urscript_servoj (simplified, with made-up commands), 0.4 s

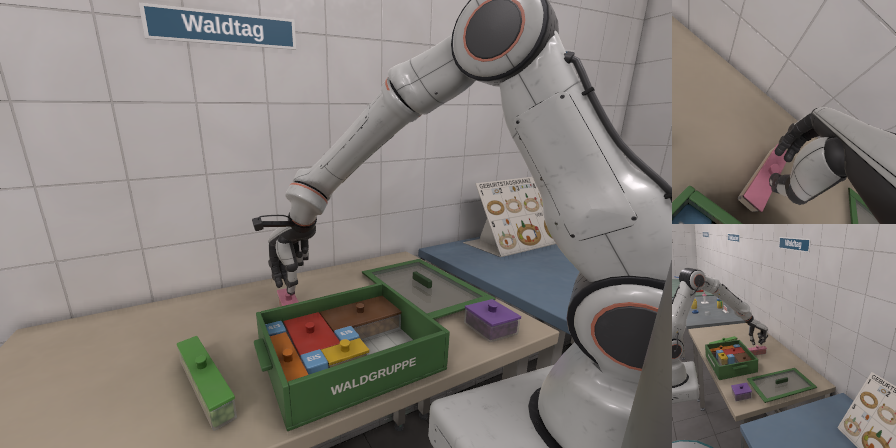R joints -33 22 106 -42 25 45, 620 331 957, -1 0 -100, 98 21 -1, 32, tips 22 40 177, 34 93 178, 9 93 178, -14 57 93, -30 55 84. Torso joints 536. Base. Camera -151 418 1329, 92 -27 -27, -29 -96 -3
servoj([-0.5737, 0.3835, 1.8446, -0.7292, 0.4277, 0.7781])
rq_move(195)
set_thumb([0.022, 0.040, 0.177])
set_index([0.034, 0.093, 0.178])
set_middle([0.009, 0.093, 0.178])
set_ring([-0.014, 0.057, 0.093])
set_little([-0.030, 0.055, 0.084])
set_torso([0.536])
set_base([0.000, 0.000, 0.0000])

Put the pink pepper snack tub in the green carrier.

servoj([-0.5707, 0.4060, 1.8590, -0.7765, 0.3922, 0.8459])
rq_move(218)
set_thumb([0.022, 0.046, 0.177])
set_index([0.034, 0.086, 0.178])
set_middle([0.009, 0.087, 0.178])
set_little([-0.030, 0.056, 0.084])
